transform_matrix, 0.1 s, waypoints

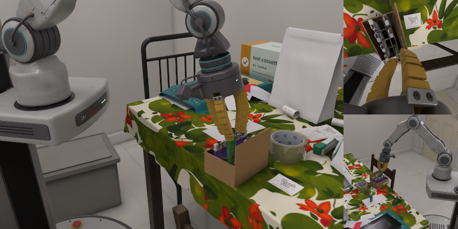R 554 -53 122, 24 -3 -97, 79 -57 21, 16. Camera 591 -665 441, -24 88 -41, 97 25 -4
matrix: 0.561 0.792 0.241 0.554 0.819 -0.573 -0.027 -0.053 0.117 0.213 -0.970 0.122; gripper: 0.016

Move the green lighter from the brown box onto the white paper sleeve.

matrix: 0.556 0.795 0.241 0.549 0.823 -0.568 -0.025 -0.030 0.117 0.213 -0.970 0.161; gripper: 0.012
